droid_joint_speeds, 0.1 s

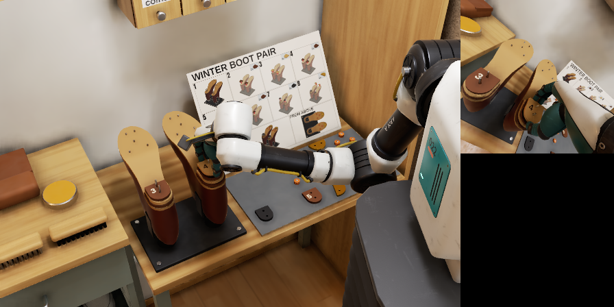R joints 4 19 110 -15 -98 63, 401 -407 968, 0 0 -100, 41 -91 0, 47, tips 16 16 124, 24 78 126, 6 78 125, -10 42 60, -22 40 55. Torso joints 459. Base. Camera 368 581 1912, -1 -73 -68, -100 6 -4

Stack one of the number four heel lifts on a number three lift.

[-0.01, 0.00, -0.01, 0.00, 0.02, 0.01, 0.67, 0.000, 0.000, 0.000, 0.000, 0.000, 0.000, 0.000, 0.000, 0.000, 0.000, 0.000, 0.000, 0.000, 0.000, 0.000, 0.000, 0.000, 0.000, 0.00]
